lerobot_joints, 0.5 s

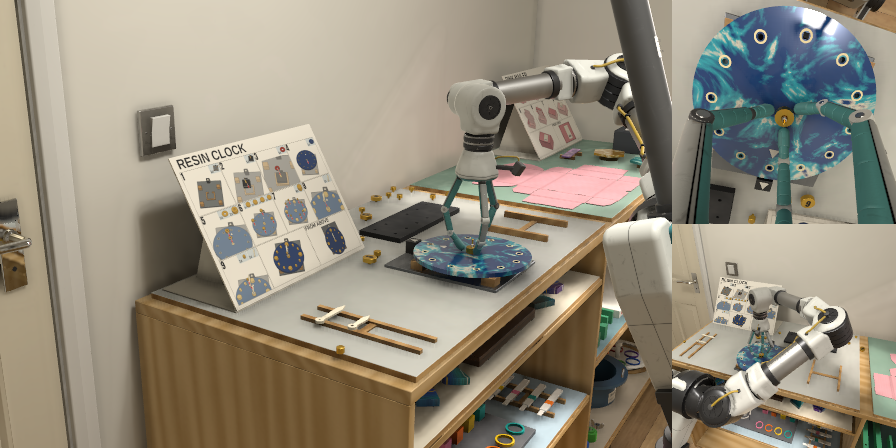R joints 153 43 -119 110 -60 83 159, 509 -124 890, 1 0 -100, 19 98 0, 29, tips 0 -21 199, 19 10 199, -18 10 199. Torso joints 124. Base. Camera -227 1236 1418, 60 -74 -30, -78 -63 0
{"j1.pos": 153.4, "j2.pos": 42.6, "j3.pos": -118.8, "j4.pos": 110.1, "j5.pos": -59.8, "j6.pos": 83.3, "j7.pos": 158.7, "grip.pos": 17, "thumb_x.pos": 0.0, "thumb_y.pos": -20.8, "thumb_z.pos": 198.7, "index_x.pos": 19.1, "index_y.pos": 10.1, "index_z.pos": 198.9, "middle_x.pos": -18.1, "middle_y.pos": 10.3, "middle_z.pos": 199.1, "t1.pos": 124.4, "forward.pos": 0.0, "left.pos": 0.0, "turn_left.pos": 0.0}

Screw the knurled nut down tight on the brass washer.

{"j1.pos": 147.0, "j2.pos": 44.0, "j3.pos": -110.3, "j4.pos": 109.8, "j5.pos": -63.5, "j6.pos": 88.1, "j7.pos": 103.1, "grip.pos": 17, "thumb_x.pos": 0.0, "thumb_y.pos": -21.8, "thumb_z.pos": 199.7, "index_x.pos": 19.1, "index_y.pos": 11.1, "index_z.pos": 199.9, "middle_x.pos": -18.0, "middle_y.pos": 10.3, "middle_z.pos": 199.1, "t1.pos": 123.5, "forward.pos": 0.0, "left.pos": 0.0, "turn_left.pos": 0.0}
